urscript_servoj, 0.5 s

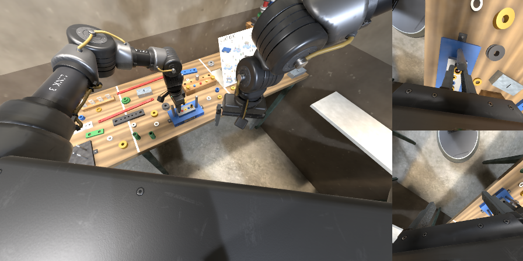R joints 122 11 -112 131 -58 14 -153, 375 -96 298, 0 0 -100, 0 100 0, 110. L joints 88 14 -117 75 -63 5 97, 581 166 90, 0 0 -100, 82 57 0, 18. Torso joints 870. Base. Camera 115 8 697, 48 6 -88, 12 -99 0
servoj([2.1239, 0.1989, -1.9615, 2.2888, -1.0171, 0.2404, -2.6620]) # right
rq_move(0) # right
servoj([1.5353, 0.2495, -2.0389, 1.3108, -1.1010, 0.0798, 1.6956]) # left
rq_move(214) # left
set_torso([0.870])
set_base([0.000, 0.000, 0.0000])

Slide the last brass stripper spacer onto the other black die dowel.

servoj([1.5217, 0.2428, -2.0423, 1.2932, -1.0929, 0.0765, 1.6880]) # left
rq_move(254) # left
set_base([0.000, 0.000, 0.0001])
